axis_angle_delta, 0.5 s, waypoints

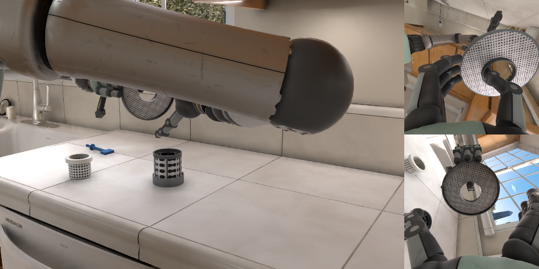R 546 -4 238, 16 99 1, 22 -4 98, 126, tips 0 -98 129, 23 97 132, 0 95 133, -23 97 132. L 510 79 248, -18 -98 -1, 96 -17 -22, 40, tips 0 29 144, 23 -26 146, 0 -29 147, -23 -26 146. Base. Camera -108 -717 357, 72 65 -22, 67 -74 0

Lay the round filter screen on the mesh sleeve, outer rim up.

right position: 0.9 5.9 0.1; rotation: -0.47 0.15 -0.87 0.2; thumb: 0.0 2.1 1.5; index: 0.0 -2.0 1.2; middle: 0.0 -1.9 1.3; ring: 0.0 -2.0 1.3
left position: 0.0 0.1 0.0; rotation: -0.46 -0.88 -0.08 0.1; gripper: 2.5; thumb: 0.0 -1.5 -0.5; index: 0.0 0.8 -0.2; middle: 0.0 1.2 -0.3; ring: 0.0 0.8 -0.2
base: 0.0 0.0 0.0
